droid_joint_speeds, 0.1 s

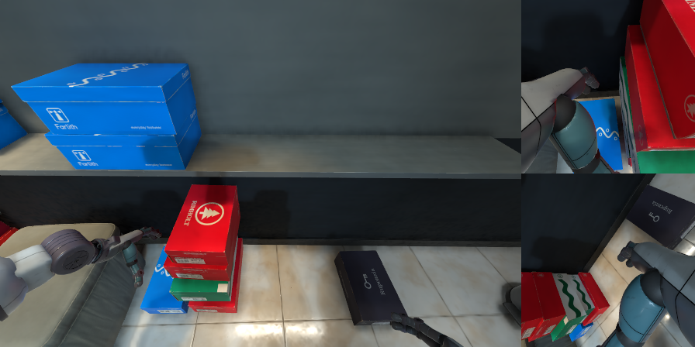R joints -5 9 40 134 83 -72 51, 359 -314 525, 24 94 -24, 66 -34 -67, 119, tips 21 -44 130, 30 160 131, 6 160 131. L joints 41 73 -28 112 59 -42 56, 604 384 422, -16 -45 -88, -94 -21 28, 119, tips 21 44 130, 30 -159 131, 5 -160 132. Torso joints 161. Base. Head 0 42. Camera 303 0 1101, 74 0 -67, 0 -100 0

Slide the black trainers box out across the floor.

[0.00, 0.00, 0.00, 0.00, 0.00, 0.00, 0.00, 0.00, 0.000, 0.000, 0.000, 0.000, 0.000, 0.000, 0.000, 0.000, 0.000, 0.31, -0.48, -0.21, -0.49, -0.40, -0.19, -0.43, 0.00, 0.000, 0.000, 0.000, 0.000, 0.000, 0.000, 0.000, 0.000, 0.000, 0.000, 0.000, 0.000, 0.00, 0.00, 0.00]
